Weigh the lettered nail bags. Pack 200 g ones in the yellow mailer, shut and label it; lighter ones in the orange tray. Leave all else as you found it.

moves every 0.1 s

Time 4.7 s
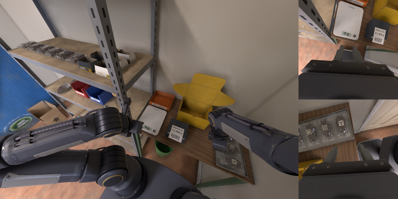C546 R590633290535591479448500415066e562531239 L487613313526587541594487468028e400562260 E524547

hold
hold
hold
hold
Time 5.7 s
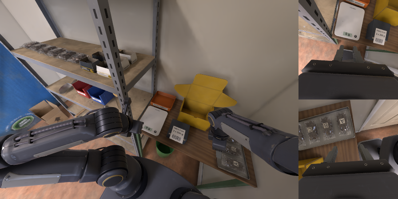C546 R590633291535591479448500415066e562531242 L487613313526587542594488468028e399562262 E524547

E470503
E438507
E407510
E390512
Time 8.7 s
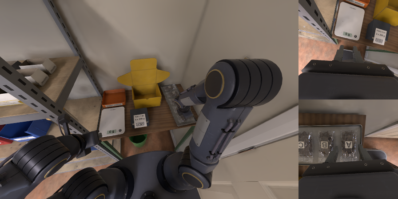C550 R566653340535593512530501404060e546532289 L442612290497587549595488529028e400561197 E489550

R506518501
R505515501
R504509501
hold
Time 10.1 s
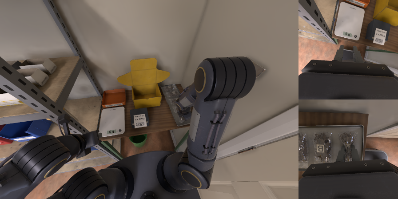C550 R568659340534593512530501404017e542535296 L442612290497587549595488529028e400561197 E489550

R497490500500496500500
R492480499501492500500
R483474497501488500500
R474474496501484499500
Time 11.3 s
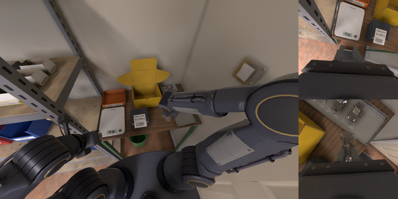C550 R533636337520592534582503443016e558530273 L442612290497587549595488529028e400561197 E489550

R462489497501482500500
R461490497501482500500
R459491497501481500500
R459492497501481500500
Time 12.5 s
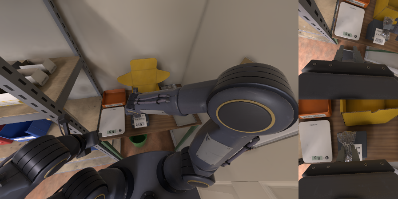C550 R480631335488591540597502523016e539530278 L442612290497587549595488529028e400561197 E489550

R460503499501482500500
R460503499501481500500
R460505499501481501500
R462507499501482501500
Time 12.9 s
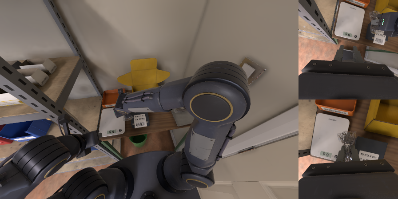C550 R462633335478590537587501549016e531532284 L442612290497587549595488529028e400561197 E489550

R462512500501482500496
R465516500501482500508
R469522501501481501500
R474526502501481501500
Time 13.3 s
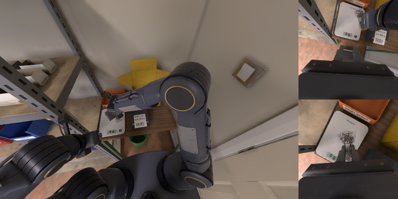C550 R447640335469590530571501571016e521538293 L442612290497587549595487529028e401561197 E489550

R482529502501483500500
R488528502501485500540
R493524502500490500540
R497517501500496500540
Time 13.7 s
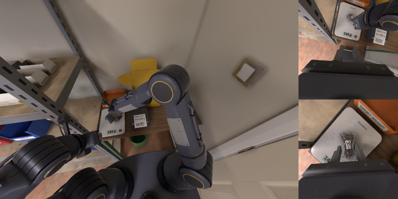C550 R440652336463590524554500584048e515545303 L442612290497587549595487529028e401561197 E489550

R500509500500499501526
hold
hold
hold
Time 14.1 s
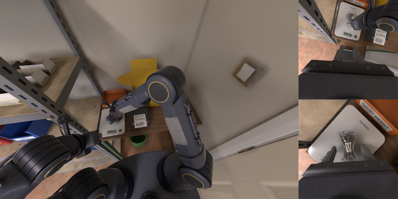C550 R440655336462590523553500585074e514546304 L442612290497587549595487529028e400561197 E489550

hold
hold
hold
R502498499
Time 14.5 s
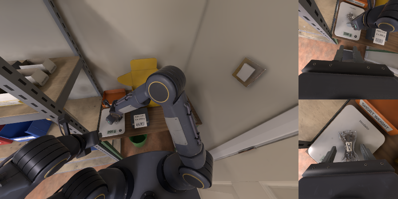C550 R440655336462590523553500585074e514546304 L442612290497587549595487529028e401561197 E489550

hold
hold
hold
hold
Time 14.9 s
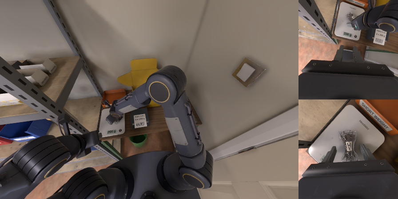C550 R440654336462590523553500585074e514546303 L442612290497587549595487529028e401561197 E489550

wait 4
R501499500500500500460
R501499500500500500460
R501500499500500500460
R501500499
R501499499500500500460
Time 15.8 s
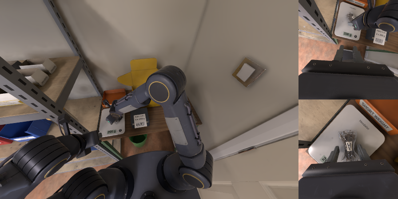C550 R440655336463590523553500585048e514546303 L442612290497587549595487529028e401561197 E489550

R501499500500500500466
hold
hold
hold
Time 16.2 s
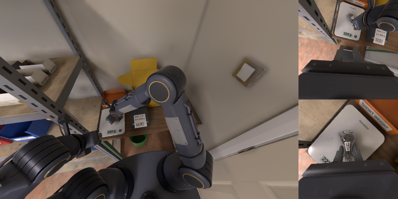C550 R440655336463590523553500585022e514546304 L442612290497587549595487529028e400561197 E489550

hold
R501497499
R503488500
R505477502
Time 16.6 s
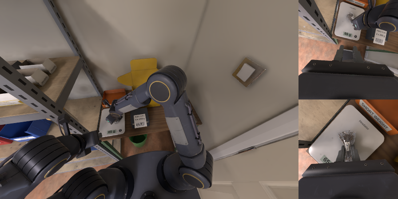C550 R440653336463590523553500585017e515546303 L442612290497587549595487529028e401561197 E489550

R510468514500504501500
R516463528499508501500
R520464538498511500500
R521469541498512500500
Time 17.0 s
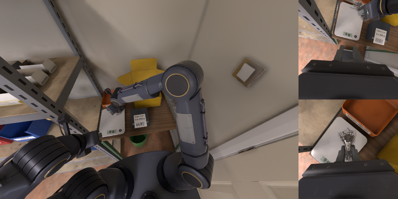C550 R446639346465590525561502579017e526542305 L442612290497587549595487529028e400561197 E489550

R521473543498512501500
R523474545498513501500
R526475544498513500500
R530476542498512500500
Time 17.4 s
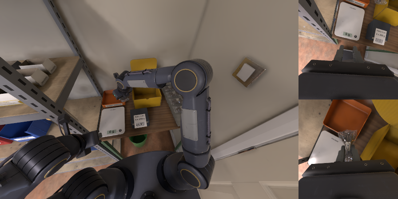C550 R455628365469591528575505566017e532543308 L442612290497587549595487529028e400561197 E489550

R537480537498512501500
R542486531498513501500
R549495521498513500500
R552506511498513500500
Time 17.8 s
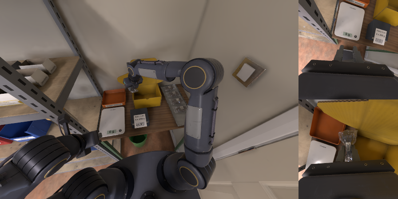C550 R473623379474592530586507551017e540542309 L442612290497587549595487529028e400561197 E489550

R544523504498512500500
R534537504497512501500
R522549505497512500500
R512551506498512500500
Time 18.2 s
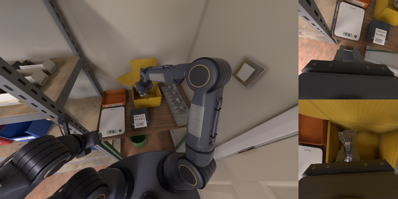C550 R487637381479593531593510535017e543543311 L442612290497587549595488529028e400561197 E489550

R504547504498511500500
R501538504499509501524
R500529503499506500500
R501521502500503500529
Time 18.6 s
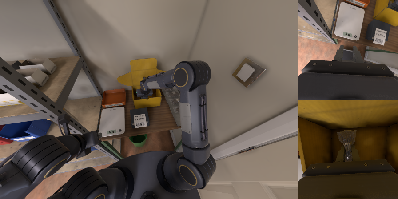C550 R488655383483594531597510522026e535550318 L442612290497587549595488529028e400561197 E489550

R501510501
R501503499
hold
hold
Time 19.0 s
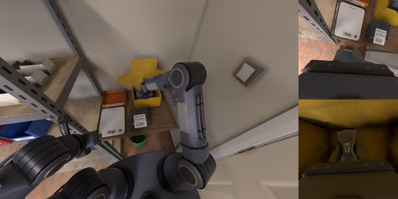C550 R488658384483593531597511521046e533551319 L442612290497587549595488529028e400561197 E489550

hold
hold
R501488497500503500500
R503475496499507500500
